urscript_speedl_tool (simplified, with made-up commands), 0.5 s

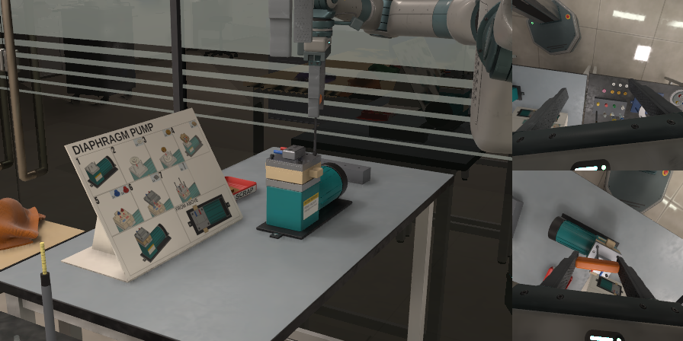R 139 352 1627, -1 100 0, -20 0 -98, 79. L 46 108 904, 0 100 0, -25 0 -97, 128. Base. Camera 640, 0 30 96, 100 0 0

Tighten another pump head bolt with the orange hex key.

right: speedl(in_tool([-0.001, -0.001, 0.012, 0.00, 0.00, -0.63]), a=5)
right: rq_move(117)
left: speedl(in_tool([0.000, 0.000, 0.000, 0.00, 0.00, 0.00]), a=5)
left: rq_move(0)
set_base([0.000, 0.000, 0.000])
